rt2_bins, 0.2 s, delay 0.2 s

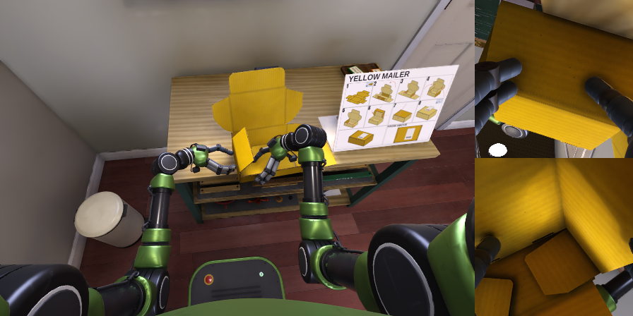R 474 -114 40, -28 64 -71, -94 -2 35, 98, tips 0 -58 146, 12 58 146, -12 58 147. L 509 -16 61, -6 -94 -33, 98 1 -21, 58, tips 0 37 145, 12 -36 147, -12 -41 147. Base. Head -5 59. Camera 98 -6 759, 51 -5 -86, -9 -100 0

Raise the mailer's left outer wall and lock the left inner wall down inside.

0 128 128 128 128 128 128 39 128 128 128 128 128 128 128 128 128 130 128 132 116 158 135 180 128 122 127 128 133 127 128 134 127 128 128 128 128 128
